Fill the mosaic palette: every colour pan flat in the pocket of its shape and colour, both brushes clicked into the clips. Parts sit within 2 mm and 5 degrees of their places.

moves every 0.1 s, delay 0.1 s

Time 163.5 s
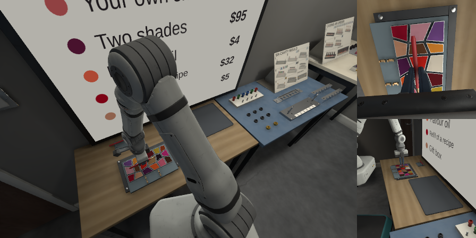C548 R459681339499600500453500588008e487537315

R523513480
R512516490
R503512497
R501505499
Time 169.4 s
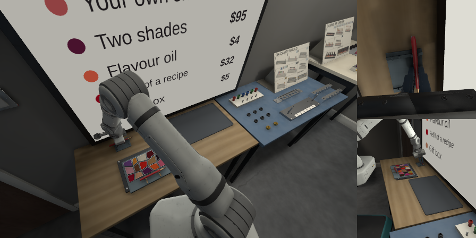C548 R417692379487596524455473585008e468562328

R500495500
R500487500
R504479497
R510475491498500499500
R520477481497500498500
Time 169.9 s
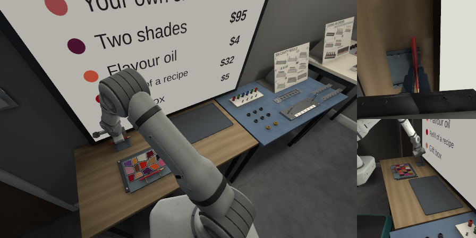C548 R418687379487596524455473585008e471557326

R532484468496500497500
R541492459495500497500
R544497456494500497500
R544499457494500497500
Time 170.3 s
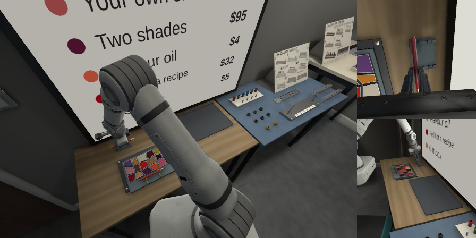C548 R431681366490598519454479586008e478546320

R545500457495500497500
R545500456495500497500
R545501456495500497500
R544501456494500497500
